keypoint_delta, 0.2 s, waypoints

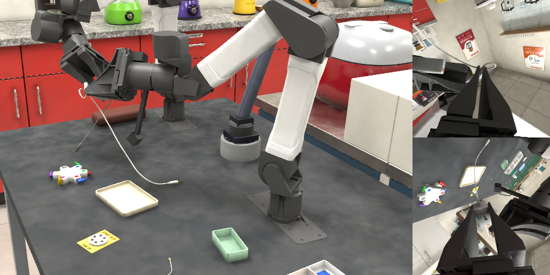R -228 377 1169, 41 54 -73, 80 -60 1, 22. L -240 341 1067, -95 3 31, -28 -52 -80, 7. Camera 1392, 1 38 92, 100 -2 0

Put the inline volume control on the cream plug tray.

R500500500507494500491506500 L500505504503502508499494498
